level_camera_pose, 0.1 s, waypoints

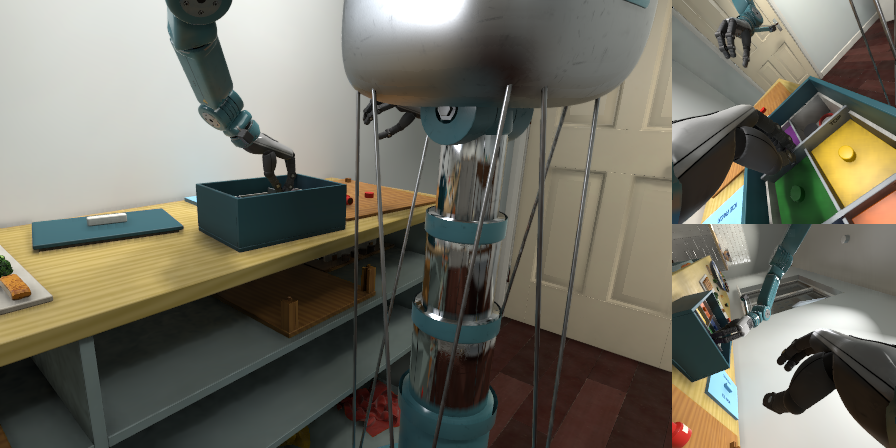R 100 49 1104, -77 60 20, -62 -64 -45, 47, tips 15 16 124, 24 78 125, 7 78 125. L -117 187 951, 11 99 9, -76 14 -64, 0, tips 15 -41 123, 24 -53 125, 7 -53 124. Base. Camera 1068, 1 27 96, 100 -2 0
R525512526423560520438436455047t500500500i500500500m500500500 L471547488511599509424514436000t500500500i500500500m500500500 B500500500

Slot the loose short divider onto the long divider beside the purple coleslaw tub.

R525512526422560520439435455047 L471549488511599509424514436000t509454467i493526485m497524484
